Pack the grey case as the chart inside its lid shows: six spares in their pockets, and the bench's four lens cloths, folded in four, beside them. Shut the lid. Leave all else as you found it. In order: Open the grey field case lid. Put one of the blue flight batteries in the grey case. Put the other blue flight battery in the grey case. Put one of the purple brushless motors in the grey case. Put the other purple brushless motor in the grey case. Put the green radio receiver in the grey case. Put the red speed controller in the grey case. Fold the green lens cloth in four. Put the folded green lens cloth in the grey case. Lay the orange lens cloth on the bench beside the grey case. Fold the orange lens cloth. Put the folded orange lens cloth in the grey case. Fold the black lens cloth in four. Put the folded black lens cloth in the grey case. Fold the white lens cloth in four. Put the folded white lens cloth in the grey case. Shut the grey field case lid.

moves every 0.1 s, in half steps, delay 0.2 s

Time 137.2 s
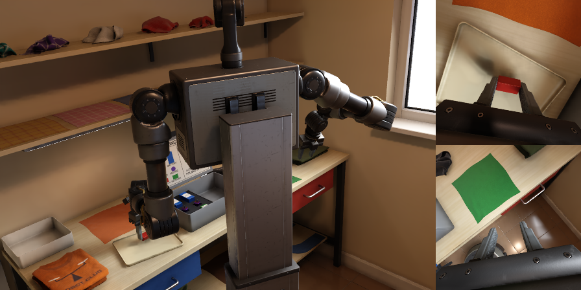C521 R586691689486590540595500532047e642623620 L409733611492599506570501572043e441673538

L501500503527500524500
L502502501524500521500e356452495
L499504497522500520500e397462523
L499502497523500523500e438478539
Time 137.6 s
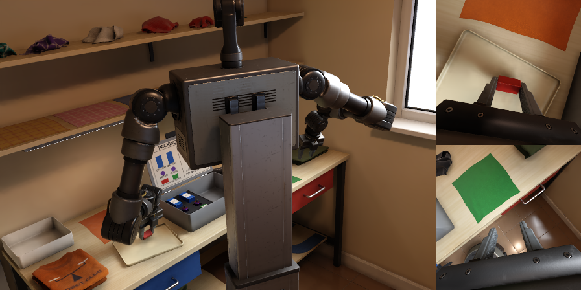C521 R586690689486590541595500531047e642623620 L410733612475594524570500572043e413666524

L495500496524500525500
L494500498525500528500
L494502499527500529500
L496504500527498529500
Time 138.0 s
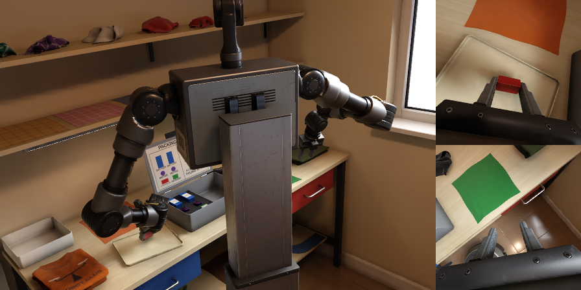C521 R586690689486590540595500532047e642623620 L410733612461583539570499571043e398661530

L497504501527498529500e567528491
L500502500521498522500
L501502498512500512500
hold
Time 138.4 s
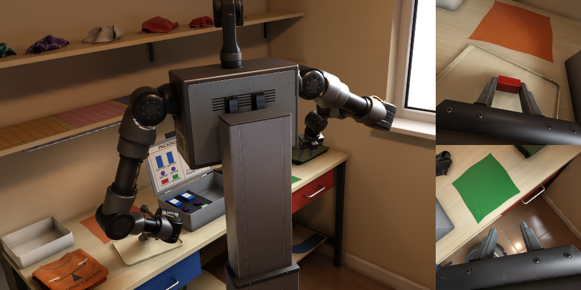C521 R586690689486590540595500532047e642623620 L409734612446565553570500571043e407665533

L500502500
hold
L501500498500498500513
hold
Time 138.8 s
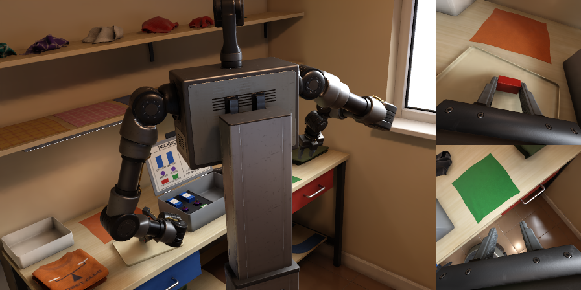C521 R586690689486590540595500532047e642623620 L409734612444561555570500571043e410666532

hold
hold
hold
hold
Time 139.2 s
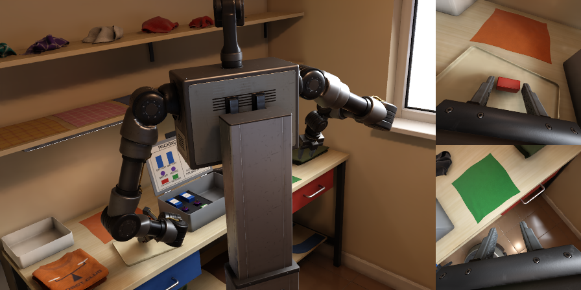C521 R586690689486590540595500531047e642623620 L409734611443561555570500572056e411667532

L500500500498500499500
L500498500489500489500
L500498500480500481500
L500496500476500475500
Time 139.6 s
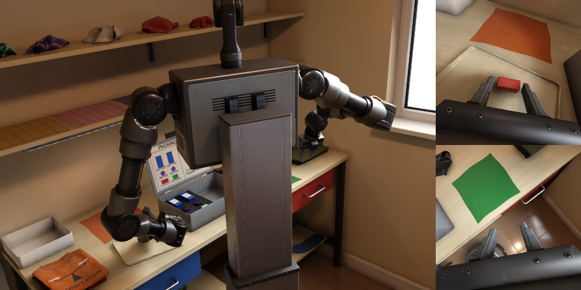C521 R586690689486590540595500532047e642623620 L409734611444563554570500572056e411667532

L502496501475500472500
L500496500473502471500
L503498499472502473500
L503496499473500476500e515500461
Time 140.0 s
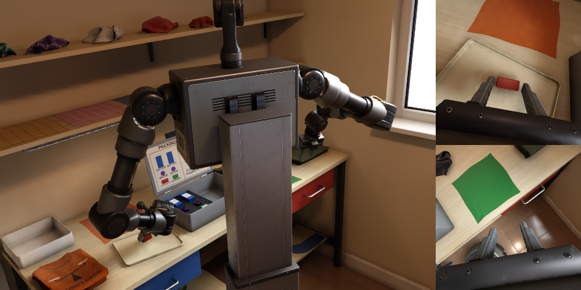C521 R586690689486590540595500532047e642623620 L409734612457580542569499572056e402663532

L504496502477500477500
L503498499478500475500
L499500497476500475500
L496500494475500476500
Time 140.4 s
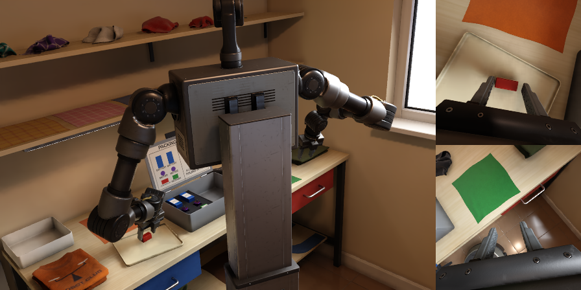C521 R586690689486590540595500531047e642623620 L410733612473592527570500572056e404663525

L496502494473500476500
L497502497474500474500
L501504498474500474500
L500504500472500473500
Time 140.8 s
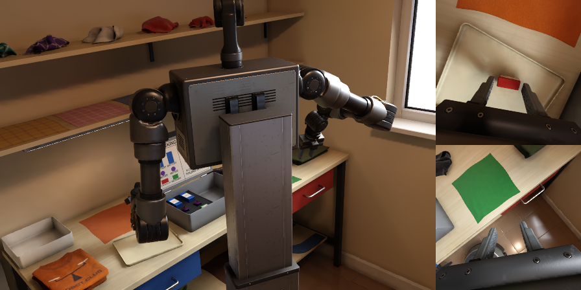C521 R586690689486590541595500531047e642623620 L410733611491599509569500572056e435672530

L499504502472502475500
L499504502473500476500
L497504501473500476500
L500504500479500478500
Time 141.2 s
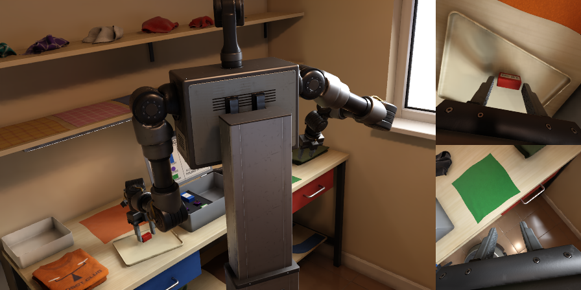C521 R586690689486590540595500532047e642623620 L410734610510599490570500572056e446673550

L499500502488500488500
L500500500
hold
hold
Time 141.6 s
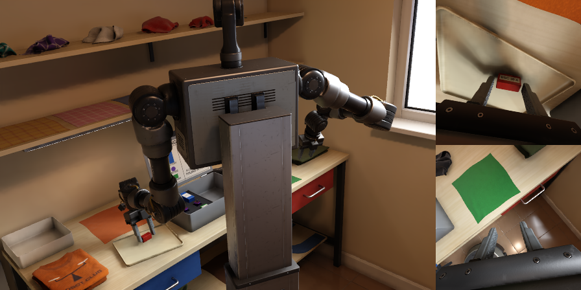C521 R586691689486590540595500532047e642623620 L410735610522595478570500572056e443671561

L497500503
L494502504500500500481
hold
hold
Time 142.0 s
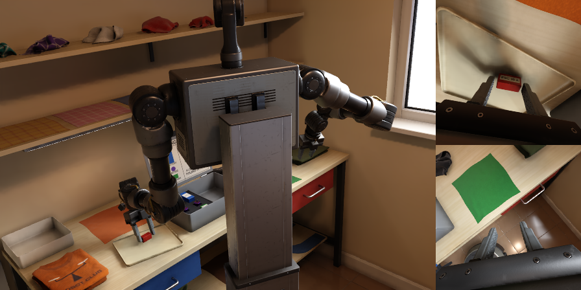C521 R586690689486590540595500532047e642623620 L410735610522595478570500572056e443671561

hold
hold
L500500500500500500492
hold
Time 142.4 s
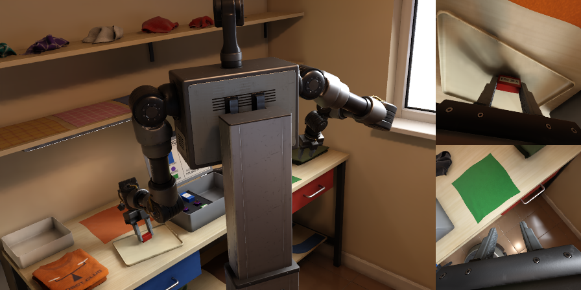C521 R586690689486590540595500531047e642623620 L410735611522595478570500572043e442671562

hold
L500496500511500511500
L500492500521500522500
L500492500528500527500
L498492499528500527500
L498494499528500527500
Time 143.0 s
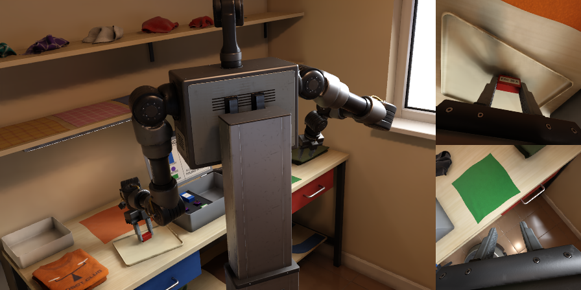C521 R586691689486590540595500532047e642623620 L410735611515598485570501572043e444672556

L495496502528500527500
L497498503528500525500
L498498504527500524500
L501498503527502524500
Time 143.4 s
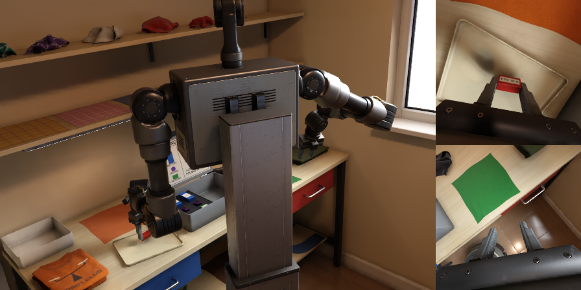C521 R586691689486590540595500532047e642623620 L409733611495600504569501572043e441673538

L501500503525502524500
L502502501524500521500e360454497
L498502499522500520500
L499502497521500522500e431474540
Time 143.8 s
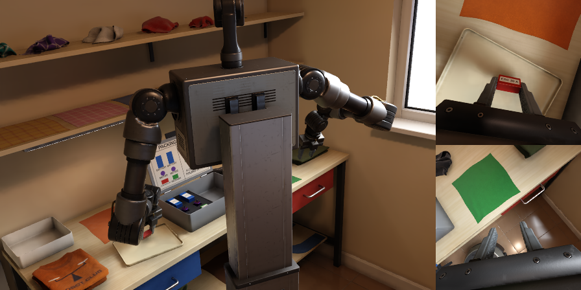C521 R586690689486590541595500532047e642623620 L410733612477595522570500572043e413666524

L494502498524500525500
L495504496526500526500
L493504497527498529500
L498504499527498529500
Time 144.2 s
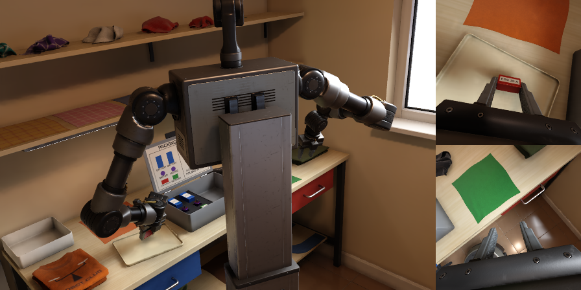C521 R586690689486590540595500532047e642623620 L410733612463585537570499571043e397660531

L499504502527498529500e568532494
L500504500522500525513
L501502498512500514500e538514488
hold
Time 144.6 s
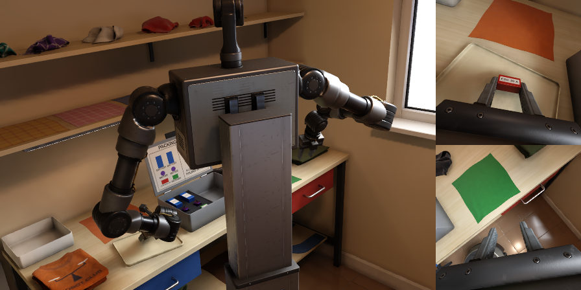C521 R586690689486590540595500532047e642623620 L409734612448568552570500571043e406665533

hold
L500502500
hold
L501500498497498497500
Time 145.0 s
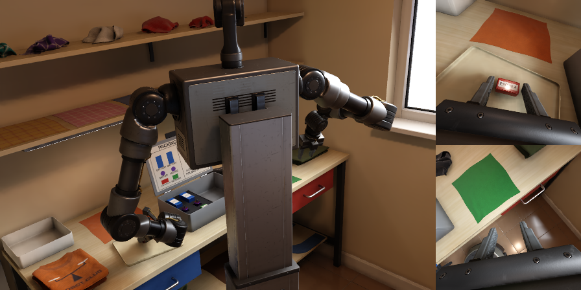C521 R586690689486590540595500532047e642623620 L409734611444562555570500571056e410667532

L501498498488498486500
L500496500479500478500
L499494502474502474500
L502496501474500474500
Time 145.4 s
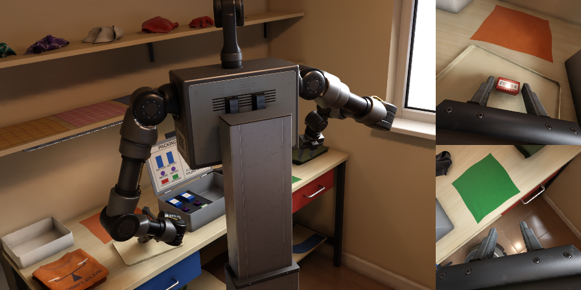C521 R586691689486590540595500531047e642623620 L409734611446566552569500572056e409666532

L502498501474500474500
L503498499476500475500
L503496499478500475500e514498458
L502498501477500477500
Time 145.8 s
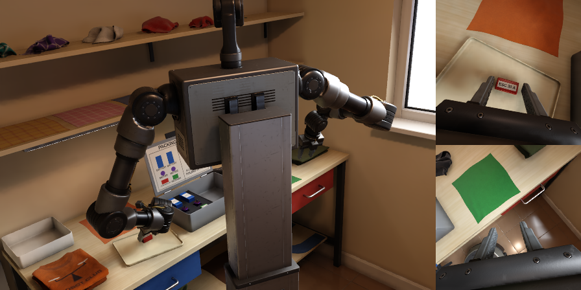C521 R586690689486590540595500531047e642623620 L409734612460583539570500572056e400662531

L500500500477502477500
L499500497475502476500
L498502495476500475500
L498504495476500475500
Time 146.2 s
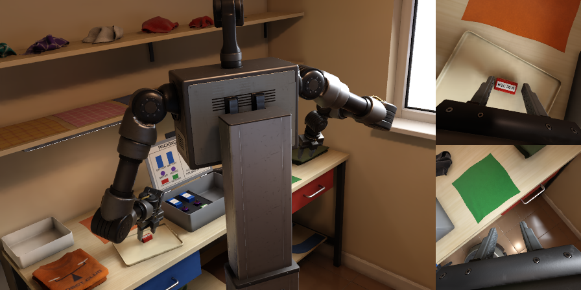C521 R586690689486590541595500531047e642623620 L410733612475594524570500572056e410665524

L499506497473500476500
L498506499475500476500
L499502502483500484500
hold
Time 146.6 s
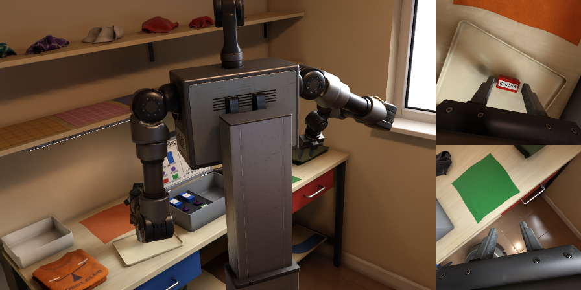C521 R586691689486590540595500531047e642623620 L410734610493599507570500572056e440672535

hold
hold
hold
hold
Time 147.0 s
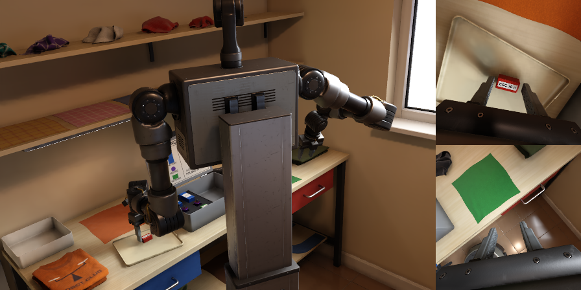C521 R586690689486590540595500532047e642623620 L410735611500600500570500572056e444673543

hold
L499500502
hold
hold
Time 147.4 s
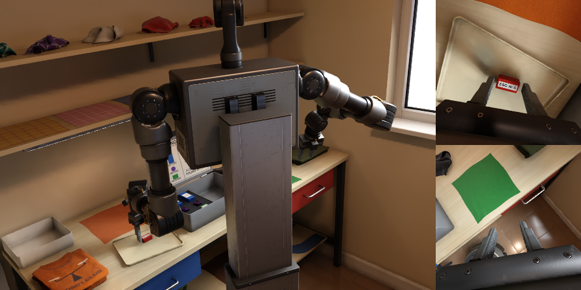C521 R586691689486590540595500532047e642623620 L410734611500600500570500572056e444673543

hold
L498504499500506500500
L499508497500512500481
L500506496500510500500
L501502498
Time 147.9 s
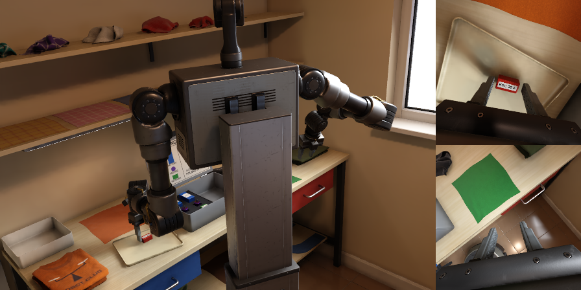C521 R586690689486590540595500532047e642623620 L410735611500600500571500571056e444673543

L500500500
hold
hold
L500500500500500500493
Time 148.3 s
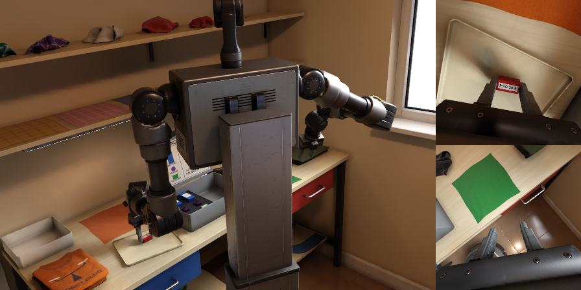C521 R586690689486590540595500532047e642623620 L410736610500600500574500568043e444673543

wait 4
L501500498
hold
hold
hold
L500494500
L500488500
L500476500
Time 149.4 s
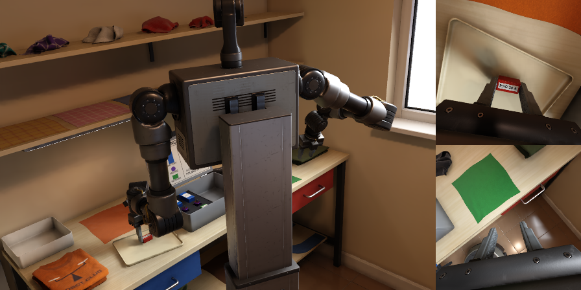C521 R586690689486590540595500532047e642623620 L410736610500600500574500568043e444673542

L500464500
L509452508502500501500
L523444518504498502500
L529444523503498503500
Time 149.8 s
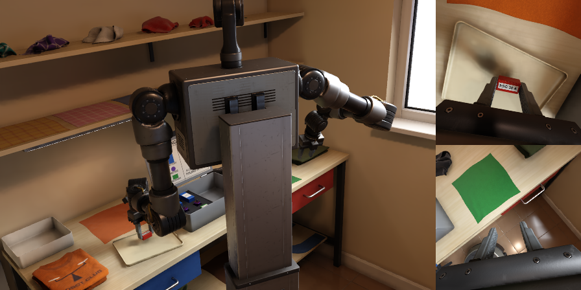C521 R586690689486590540595500531047e642623620 L410731610500600500574500568043e447673544

L533448525503498503500
L535456526503498503500
L537464525504498502500
L542472524
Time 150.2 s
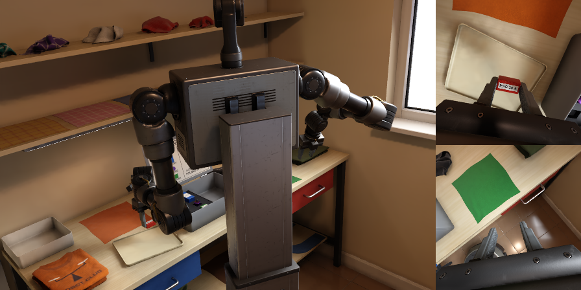C521 R586691689486590540595500531047e642623620 L415719615498600502573500568043e451673546

L547478527
L554482527500500500500
L556484526
L559486525e508498517
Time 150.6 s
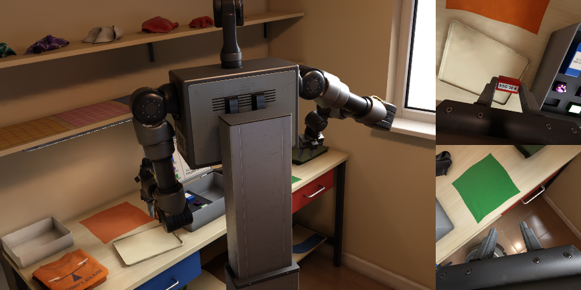C521 R586690689486590540595500531047e642623620 L424713620497600504572500569043e452672548

L559490525e509498519
L564496527e508498523
L566502528497500497500e507498525
L570506530497502497500e509496530
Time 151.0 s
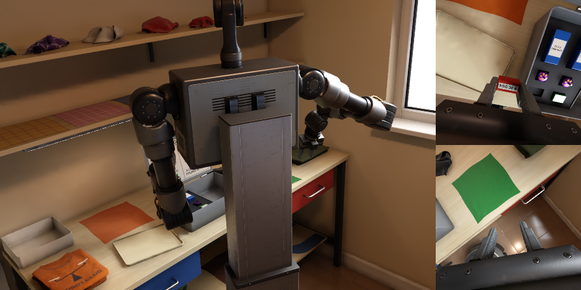C521 R586690689486590540595500532047e642623620 L436710626496600504572500569043e452672551

L570510530497502497500e509496530
L562514524497500497500e507496525
L543518516498500495500e505496519
L523534508497500497500
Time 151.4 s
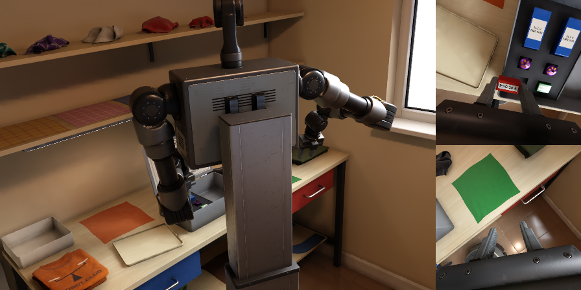C521 R586690689486590540595500531047e642623620 L450711632498600502573500569043e453672557

L508546501
L500540500
L498522499
L500510500
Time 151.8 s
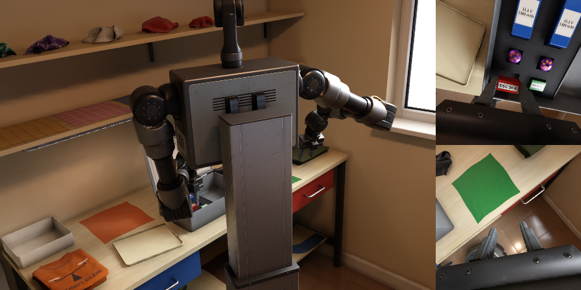C521 R586691689486590540595500532047e642623620 L457718634499600500573501569043e452671559

hold
hold
L498498499
hold
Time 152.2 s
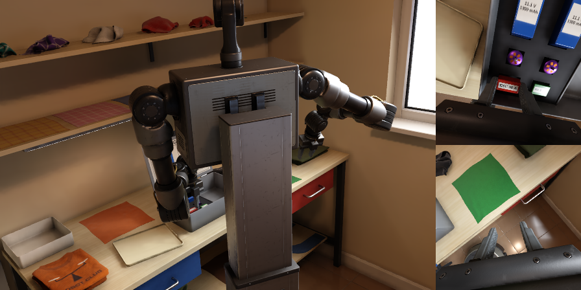C521 R586690689486590540595500532047e642623620 L457721634500600500573500569043e450672559

L498502499
L499504502
L499508502
L499510502
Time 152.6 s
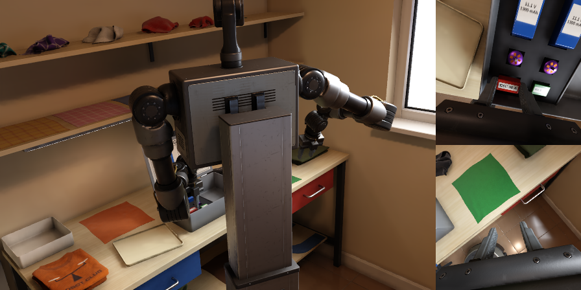C521 R586690689486590540595500532047e642623620 L456721634500600500573500569043e450672559

L498512499
L500512500
L500510500
hold
